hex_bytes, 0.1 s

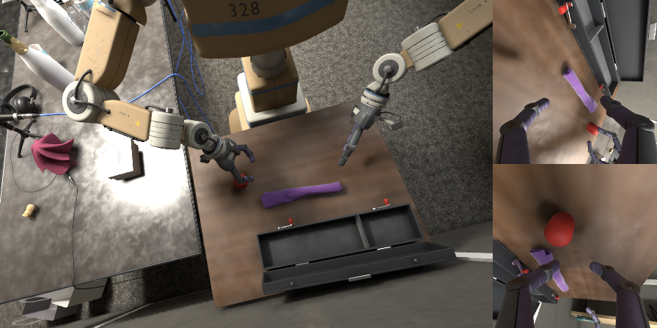R -87 734 230, 48 87 -12, 5 11 99, 46, tips 0 -32 146, 0 31 146. L 183 690 248, -34 72 -60, -33 -69 -64, 80, tips 0 48 146, 0 -48 147. Base. Camera 797, -13 94 31, 99 14 0

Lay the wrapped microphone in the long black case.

80B8067F6800800800A258008008008008008007F08057FC8008008005DC80080080080080080081981880F
